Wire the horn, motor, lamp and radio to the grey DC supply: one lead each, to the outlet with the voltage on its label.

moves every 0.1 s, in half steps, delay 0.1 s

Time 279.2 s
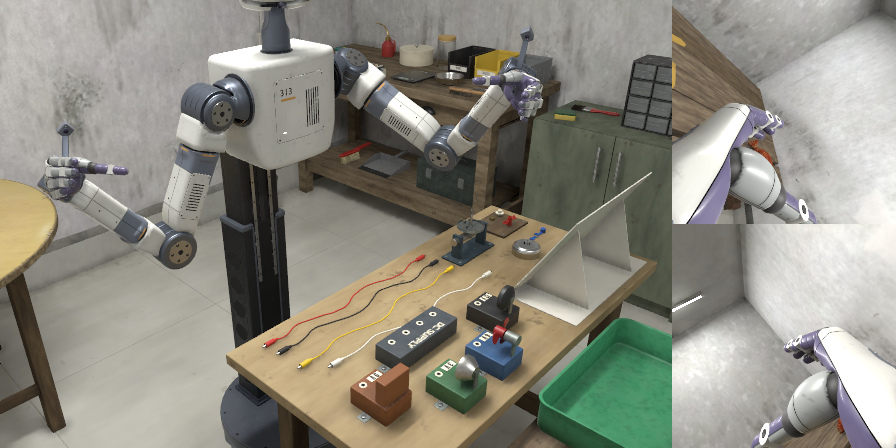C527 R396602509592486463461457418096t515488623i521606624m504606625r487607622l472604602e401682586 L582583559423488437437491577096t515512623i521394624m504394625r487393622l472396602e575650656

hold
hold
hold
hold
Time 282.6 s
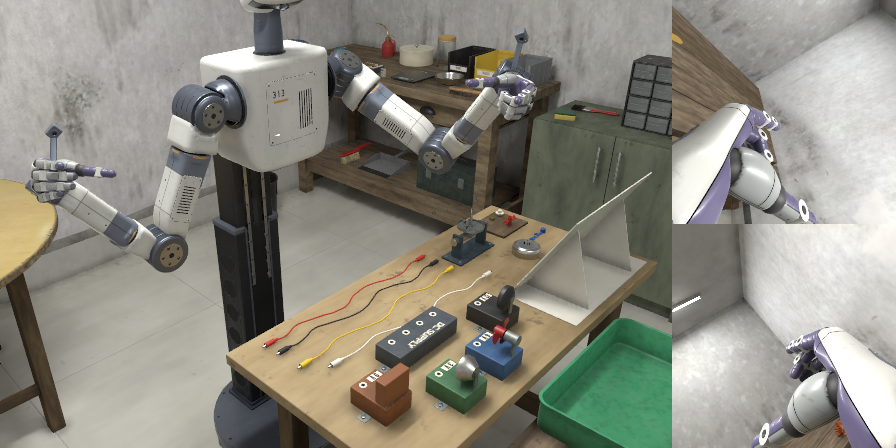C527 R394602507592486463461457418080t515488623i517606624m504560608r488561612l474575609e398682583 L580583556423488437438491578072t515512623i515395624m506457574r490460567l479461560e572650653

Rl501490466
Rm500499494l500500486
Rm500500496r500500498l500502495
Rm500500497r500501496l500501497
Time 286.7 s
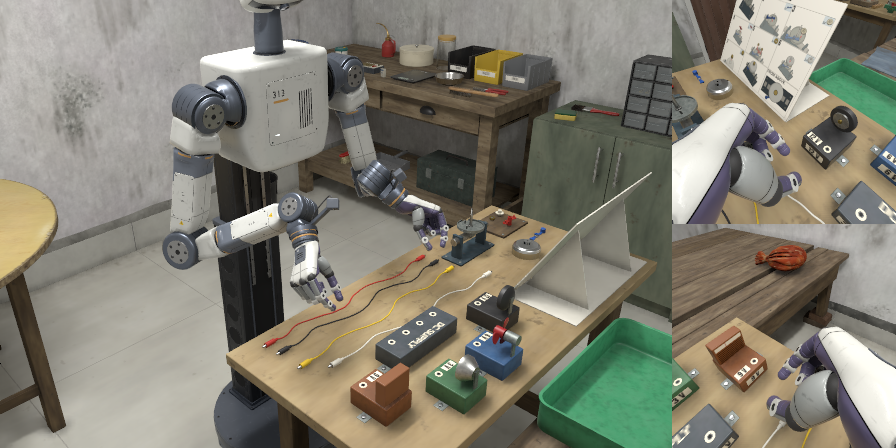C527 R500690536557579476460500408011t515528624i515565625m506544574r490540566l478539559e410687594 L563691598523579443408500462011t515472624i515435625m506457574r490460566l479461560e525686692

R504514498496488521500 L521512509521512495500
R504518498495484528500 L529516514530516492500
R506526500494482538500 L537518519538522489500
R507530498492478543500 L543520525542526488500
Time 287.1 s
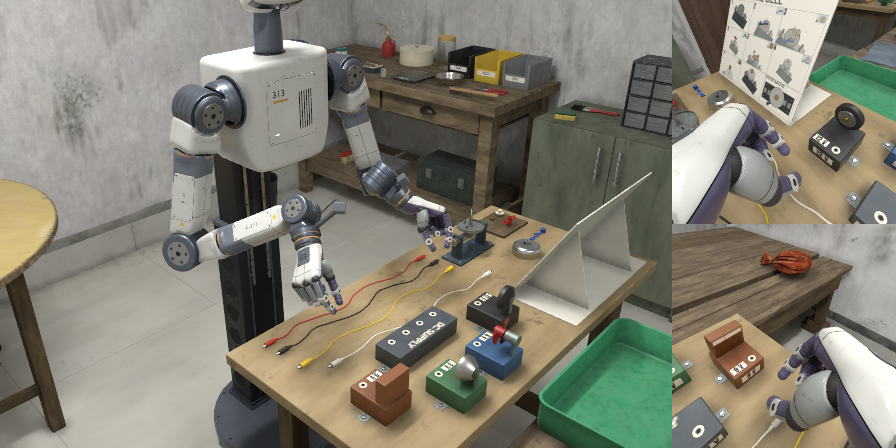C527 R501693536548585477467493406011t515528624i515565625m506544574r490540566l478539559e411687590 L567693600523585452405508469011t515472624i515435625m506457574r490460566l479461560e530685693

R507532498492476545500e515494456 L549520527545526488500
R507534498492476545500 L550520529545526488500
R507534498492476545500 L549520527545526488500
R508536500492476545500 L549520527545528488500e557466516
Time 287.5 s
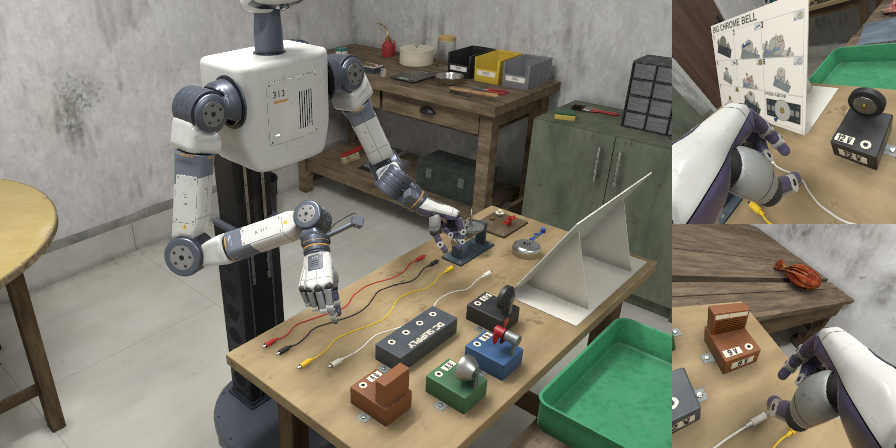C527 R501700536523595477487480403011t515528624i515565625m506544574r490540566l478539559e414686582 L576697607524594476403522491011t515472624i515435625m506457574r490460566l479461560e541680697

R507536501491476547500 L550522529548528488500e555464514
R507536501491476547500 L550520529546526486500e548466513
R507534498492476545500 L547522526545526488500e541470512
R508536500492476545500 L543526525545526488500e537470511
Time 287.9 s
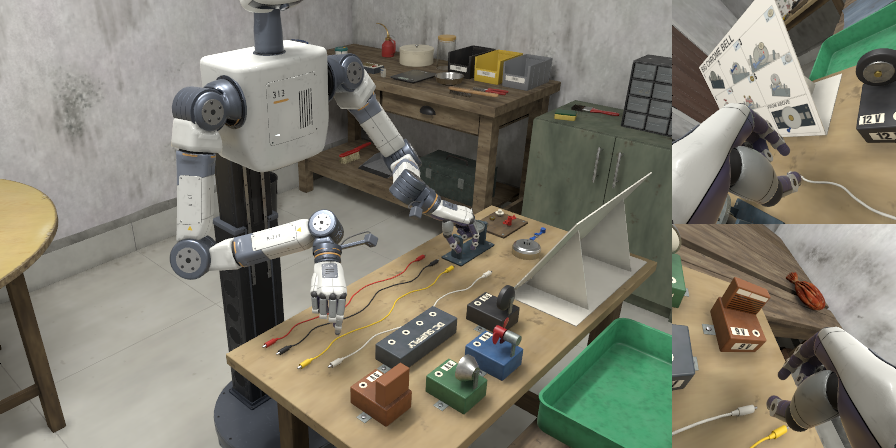C527 R501707536496596473511473404011t515528624i515565625m506544574r490540566l478539559e419685577 L586702613530595502406529518011t515472624i515435625m506457574r490460566l479461560e551673700

R507536501492476545500 L541528523546528489500
R506536503492476545500 L539532523545528488500
R507534501492476545500 L534536522545526488500
R507532501492476545500 L530538518545526488500
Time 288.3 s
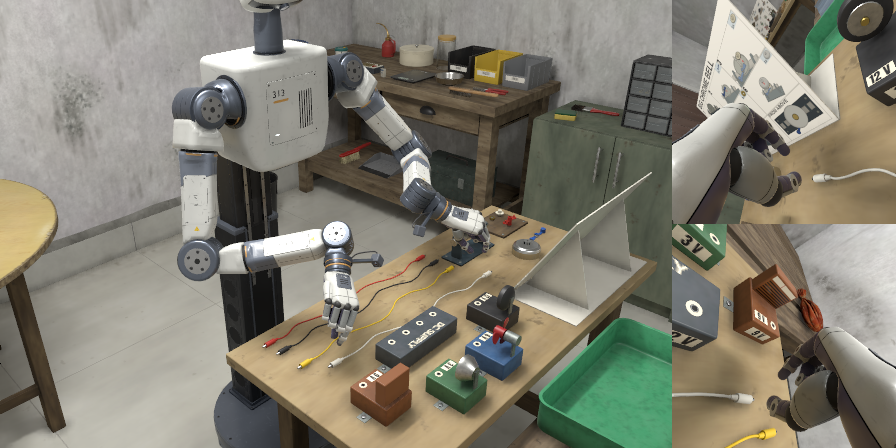C527 R502714536471589465535476410011t515528624i515565625m506544574r490540566l478539559e424684572 L595707619540588526414526544011t515472624i515435625m506457574r490460566l479461560e558668702

R506530503492476545500 L526542514545528488500
R504530501492476545500 L521548512545528488500
R503526503494478541500 L513548510541524489500
R503520503495482534500e518494487 L509544505534520491500
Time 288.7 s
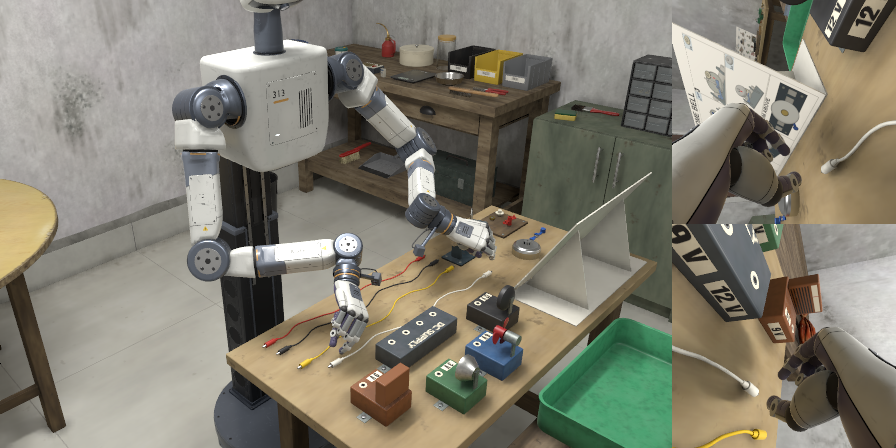C527 R502720536451574453556485418011t515528624i515565625m506544574r490540566l478539559e429683570 L601715623553573543426515566011t515472624i515435625m506457574r490460566l479461560e561666701

R501516501496488524500 L504538501523514494500
R500512500496492516500 L501530501513508495500
L499518501
R500502500500498503500
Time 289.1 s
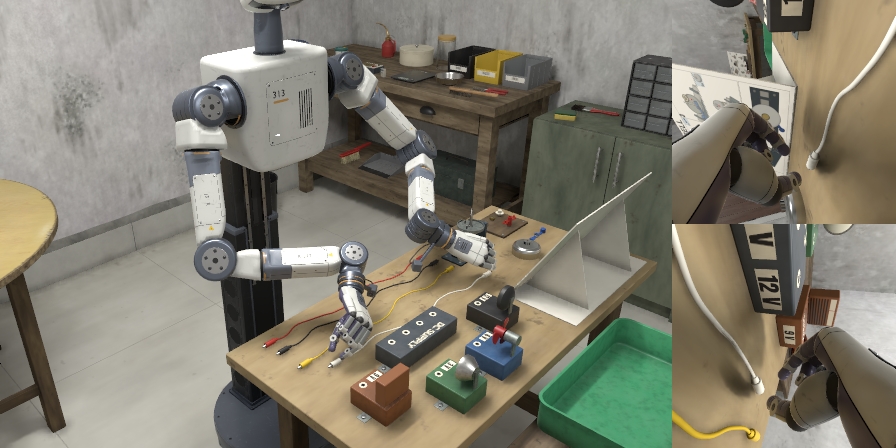C527 R502723536443562446565494425011t515528624i515565625m506544574r490540566l478539559e432682568 L603722624561562549434506575011t515472624i515435625m506457574r490460566l479461560e561667698

R500500500
hold
hold
R500510500 L500510500
R500520500 L500520500501498501500
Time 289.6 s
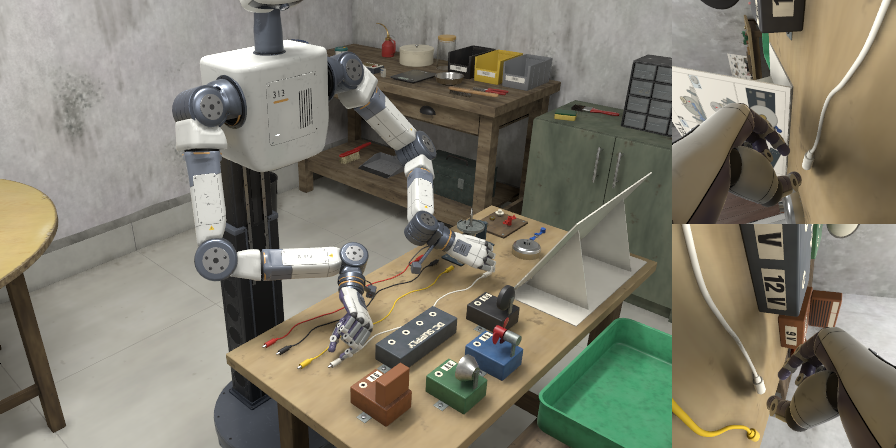C527 R502723536443561445566495425011t515528624i515565625m506544574r490540566l478539559e432682568 L602723624562561549435506575011t515472624i515435625m506457574r490460566l479461560e560667698

R500524500 L500526500
R500524500 L500524500500498500500
R500520500 L500520500
R500514500 L500514500
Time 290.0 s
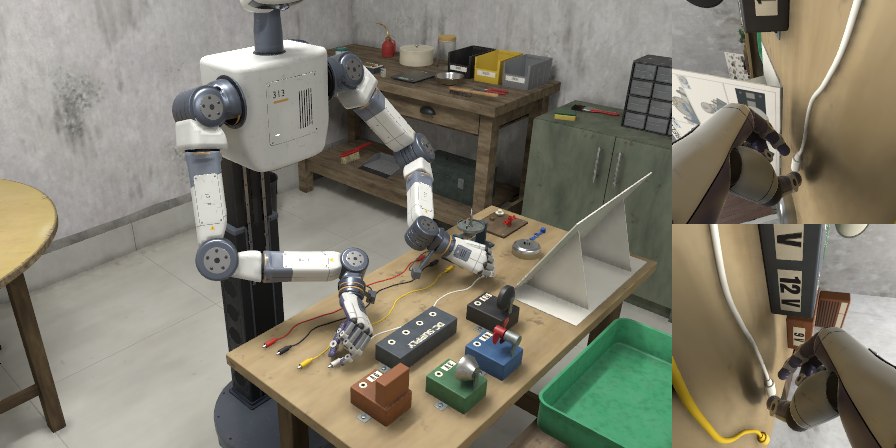C527 R502728535443561445566495425011t515528624i515565625m506544574r490540566l478539559e433682570 L602728624561561550434505575011t515472624i515435625m506457574r490460566l479461560e559669697

R500508500 L500508500
R501504501
hold
Lt503500500
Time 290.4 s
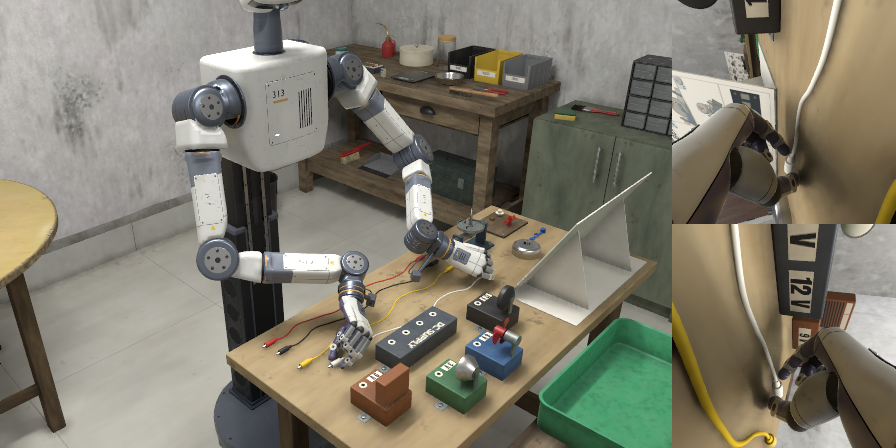C527 R502729536443561445566495425011t514529624i515565625m506544574r490540566l478539559e433682570 L602729624561561550434505575011t513471624i515435625m506457574r490460566l479461560e558669696

Rt502499501
Rt502504501i500495500 Lt503495500i501504500
Li500504500
Rt502505500i501495500 Lt502495500i500504500
Rt502507500i501495500 Lt502495500i500505500
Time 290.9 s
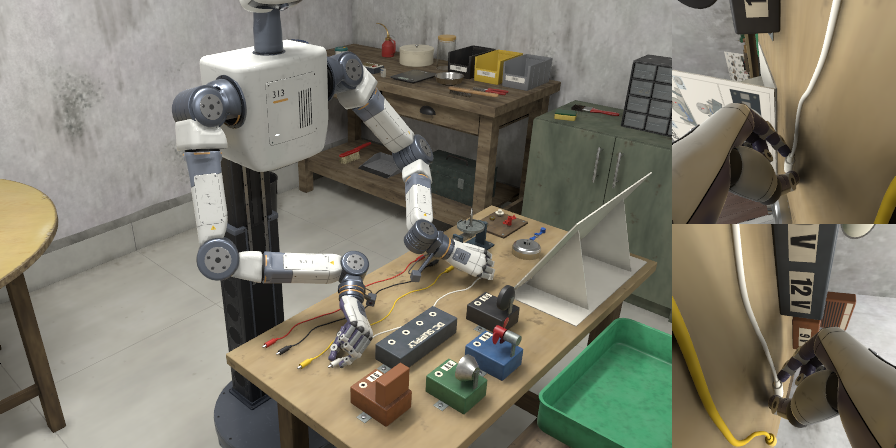C527 R502729536443561445566495425007t513531625i515561626m506544574r490540566l478539559e433682570 L602729624561561550434505575007t513469624i515438625m506457574r490460566l479461560e558669696

Rt502507500i501495500 Lt502495500i500505500
Rt502506500i501494500 Lt502495500i501506500
Rt502506498i501495498 Lt502495500i501507500
Rt503513495i502487495m500500498r500500498l501500498 Lt502498500i501504499
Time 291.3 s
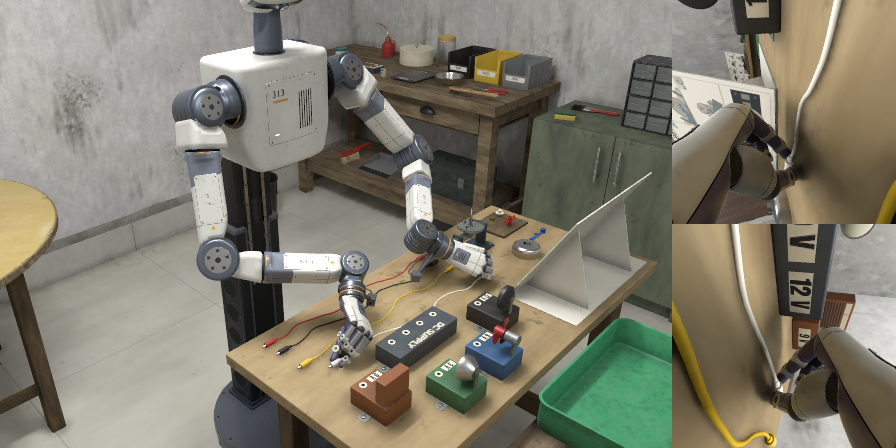C527 R502729536443561445566495425001t514535625i516558627m506544574r490540566l478539559e433682570 L602729624561561550434506575002t513465625i515440626m506457574r490460566l479461560e558669696

Rt503521492i503480491m500500497r500500497 Lt503491497i502511496m500500499r500500499l500500499
Rt503522491i504478490m500500497l501500497 Lt503483493i503518492m500500497r500500497l500500497
Rm500500497r500500497 Lt504478491i504523490l501500497
Rm500500497r500500497l500500498 Lm500500497r500500497
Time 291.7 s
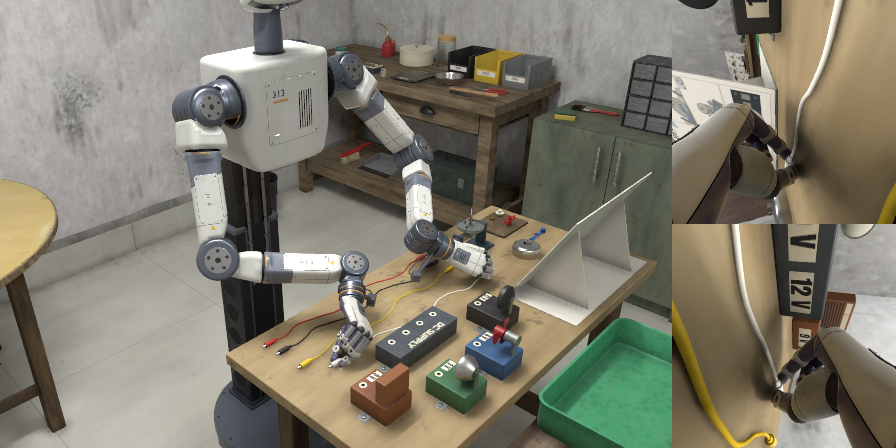C527 R502729536443561445566495425000t513537624i516557625m506544571r490540563l479539557e433682570 L602729624561561550434506575000t514463624i516442626m506457572r490460564l479461558e558669696

R500496500501502496500m500500497r500500497l500500498 L499500501497498503500m500500497r500500497l501499498
R501488499503504491500t503515495i503485494m500500497r500500497l500501498 L497494500492496506500m500500497l500500498e509494505
R503474497504508484500t503510497i502490497m500500497l500501498 L499482499485492507500m500500497r500500497l500500498
R500462497505510477500m500500497r500501497l500501498 L499464496478488509500m500500497r500500497l500500498
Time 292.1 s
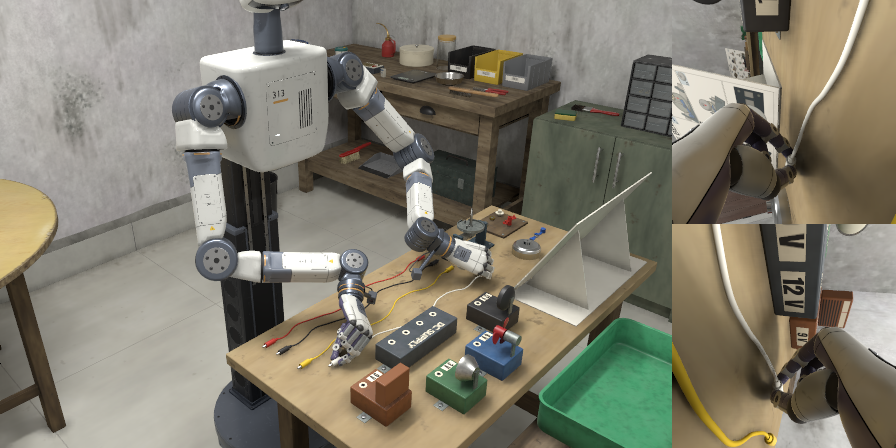C527 R502728536445564447565493424000t514536624i516557625m506544567r491540559l479540554e432683570 L602728624559564549432507573000t513462623i520443626m506456569r490460561l479460555e559669697

R501450499508514469500t502510497m500500497l500501498 L497450492469484512500t506487496i499516493m500500497l500499498
R506442500511518460500m500500497l500501498 L493440485462480514500t506492498i497511496m500500497r500499497l500499498
R511440503512522456500m500501498r499501499e490500502 L491438475456476514500i498511496m500500497l500499498
R514444503510522455500 L489442468455476515500t505490497i500510496m500499498
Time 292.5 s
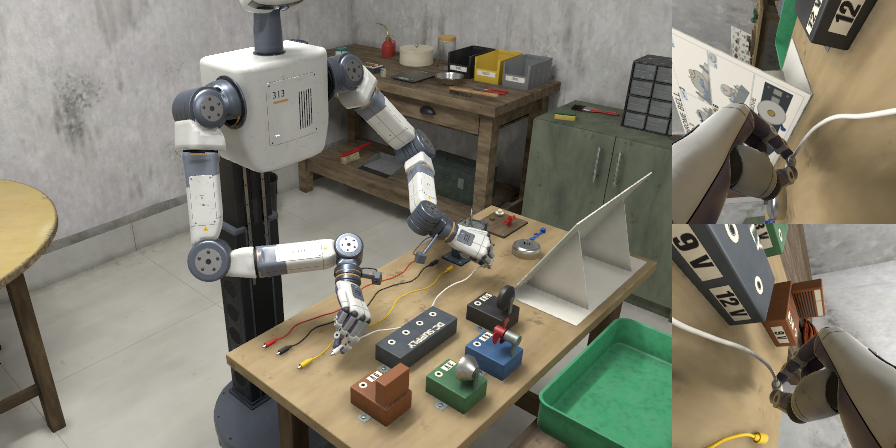C527 R504718536457579457553484417000t514536624i516558626m506544564r491541557l478541551e429683570 L601718621548579539423517561000t514464624i516443626m506456565r491459557l479459552e560667700

R517448502509522456500 L485450464456476516500i502510497r499499499l500499499
R520454505512522456500r500502499 L482454458456476516500
R523458508512522456500 L481458454455476515500t500489497m500499499r499498499e487514479
R524464507510520455500 L479464452456476514500
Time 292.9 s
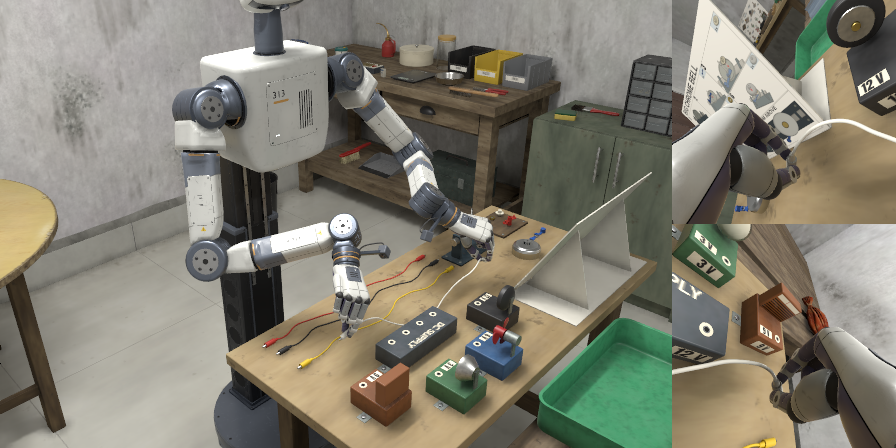C527 R508709537478593469534478408001t514536624i516558626m506545563r490543556l478541551e428684572 L597709613534592518412524541001t517464624i516442626m506455563r490458556l478458551e558669699

R526472505510520455500 L479470452456476514500
R527478507512522453500 L478478448455476515500
R527482507512522453500 L478482448455476515500
R526488508510522455500e498508523 L476488450455476515500
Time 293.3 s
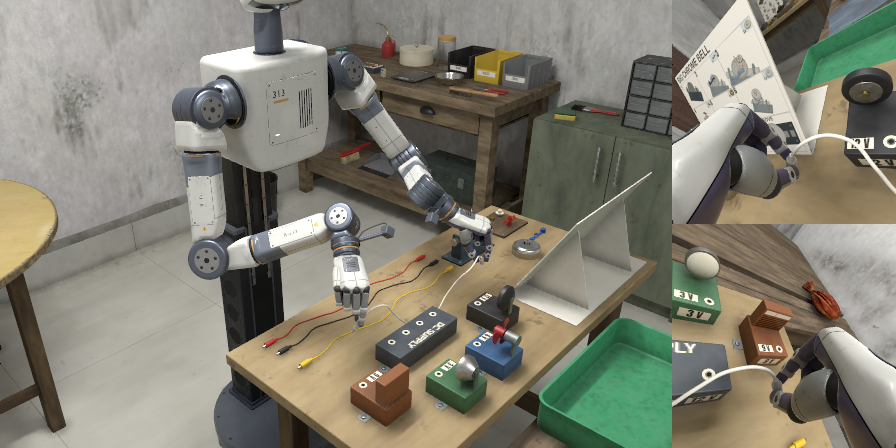C527 R515703539505598479512478403001t514536624i516558626m506545563r490543556l478541551e429685578 L593703602523597493405524517001t515464625i516442626m506455563r490457556l478458551e554673693

R524496507510520455500e490502502 L479496452455476515500
R524502507510520455500e486500497 L481502454455476515500
R521510504512520453500e480498495 L484510456455478515500
R520516505512522453500e480502506 L485516461454476514500
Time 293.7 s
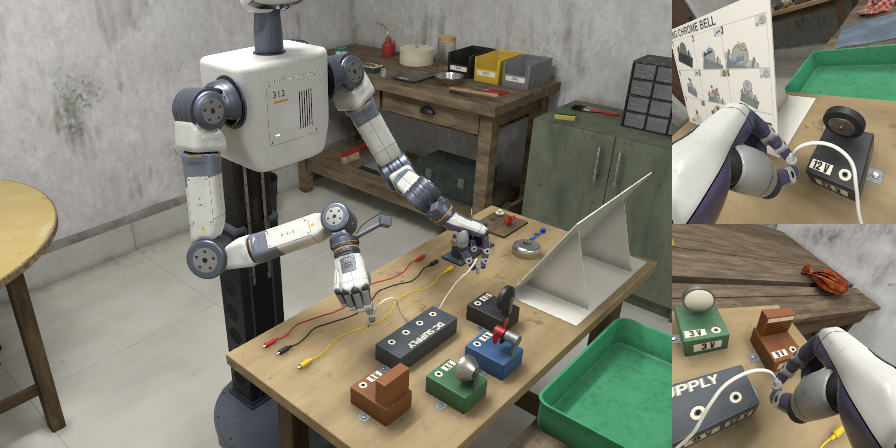C527 R521702541533593483492485401001t514536624i516558626m506545563r490543556l478541551e427686580 L588702591517593467401516495001t515464625i516442626m506455562r490457556l478458551e546679688

R516520504510520457500 L488520469456478514500
R513522504511518463500 L490522479463480512500e463516498
R510524501508514472500 L495522485472486509500
R508524500505508483500e492500503 L498524487483492506500
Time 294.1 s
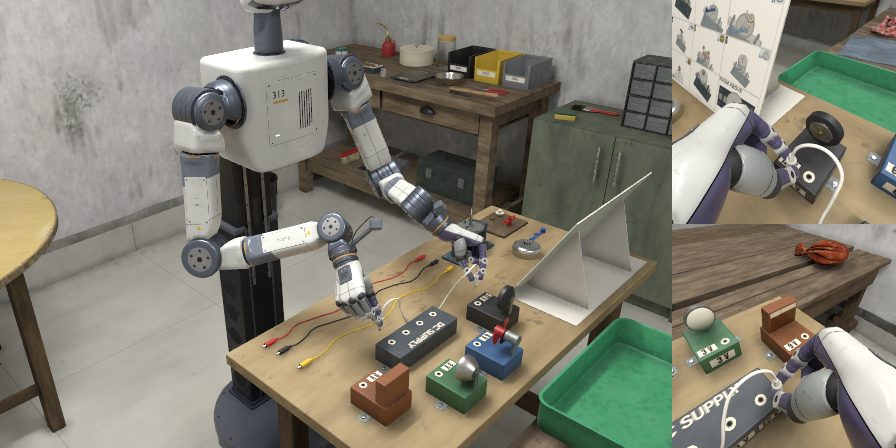C527 R525706541556582484476498403001t514536624i516558626m506545563r490543556l478541551e424687583 L586706584515581444403503477001t515464625i516442626m506455562r490457556l478458551e537683686

R507520498501502493500e494496489 L500520492493496502500
hold
L499504499
R499500501
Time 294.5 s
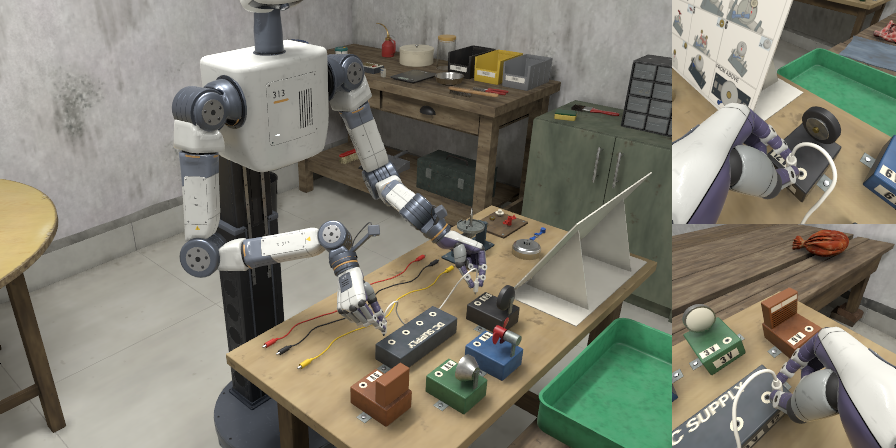C527 R526709541560579484474500403001t514536624i516558626m506545563r490543556l478541551e422687583 L586709583516579440403500475001t515464625i516442626m506455562r490457556l478458551e535684685

Lt500490497i501511496
hold
hold
hold
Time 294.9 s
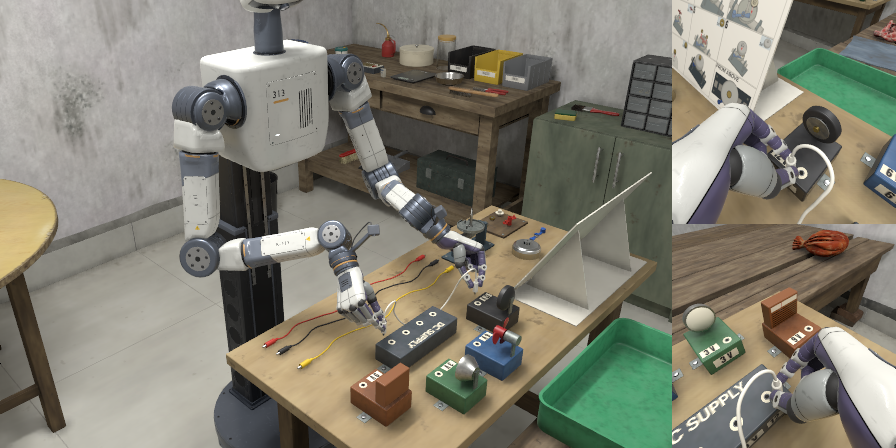C527 R526709541560579484474500403001t514536624i516558626m506545563r490543556l478541551e422687583 L586709583516579440403500475001t514464625i516442626m506455562r490457556l478458551e535684685

hold
R508502497 L503502491
R518506495501500499500 L505504483
R524510492e520498488 L505508477501500501500
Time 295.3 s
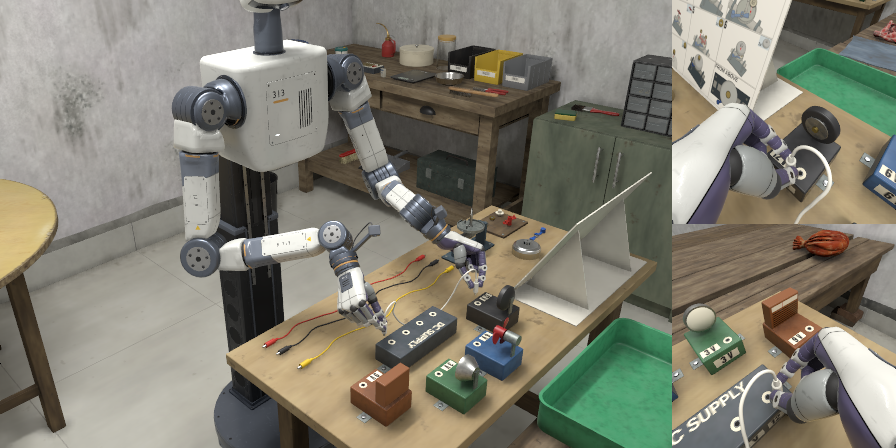C527 R527709541560579484474500403001t514536624i516558626m506545563r490543556l478541551e423687583 L586709582516579440403500475001t514464625i516442626m506455562r490457556l478458551e535684685

R521510492e517496480 L505510480
R513510495e509494476 L503510486
R504508498501500501500e504494482 L501508493
R501508499e501496487 L500508497
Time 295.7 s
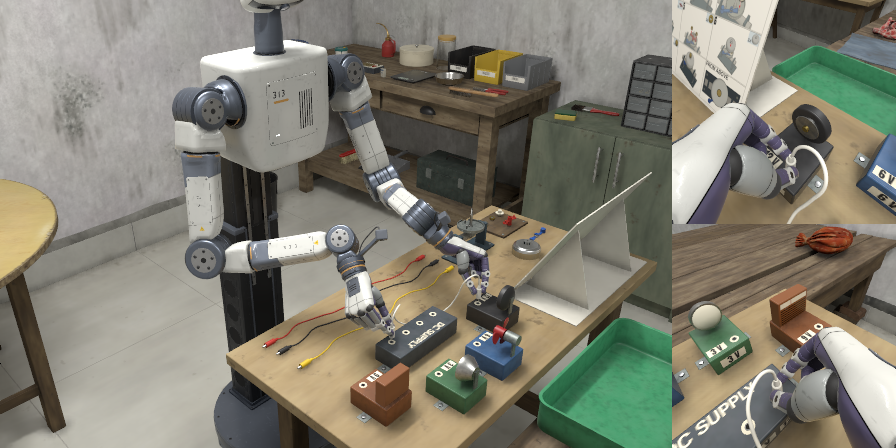C527 R530712540560579484474501403001t514536624i516558626m506545563r490543556l478541551e426686580 L587711578515579441403500475001t514464625i516442626m506455562r490457556l478458551e535684681

R500508500 L500508500
R500510500 L500510500
R500508500 L500510500
hold
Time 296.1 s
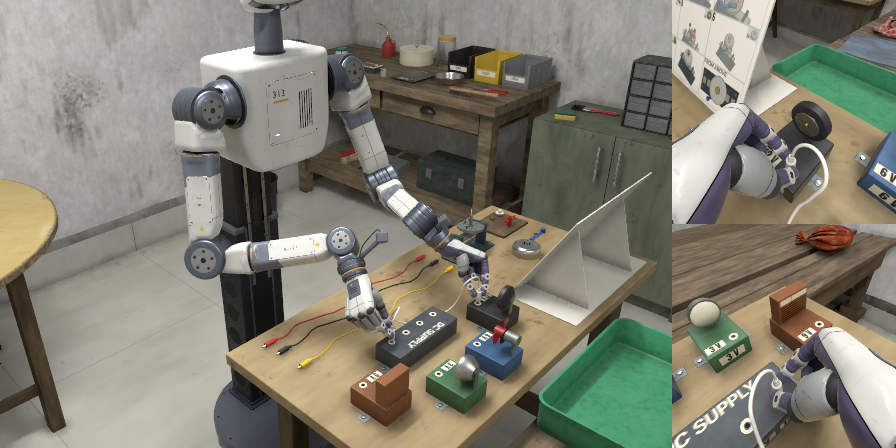C527 R531713540560579485474501403001t514536624i516558626m506545563r490543556l478541551e426686579 L587713578516579441403500475001t514464625i516443626m506455562r490457556l478458551e535684681

hold
Rt501512496i502486495 Lt501487496i502513496
Rt501514496i502484494 Lt501485495i503515495
Rt502516495i503482493 Lt501483494i503517494
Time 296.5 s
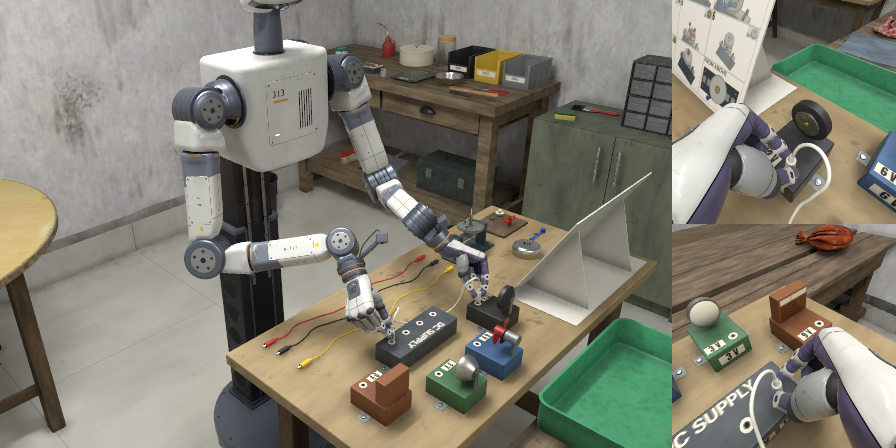C527 R530713540560579485474501403000t514536624i517557626m506545563r490543556l478541551e426686579 L587713578516579441403500475001t514464625i516443626m506455562r490457556l478458551e535684681

R500504500t503522491i504477489 L500504500t502477491i504523490
R500506500497500500500t504526489i504475488 L501506501501500499500t503474489i504525488
R501508499496500502500t503524491i502477490 L501508501
R501510499496500502500t504526489i505476488 L501510499500500497500
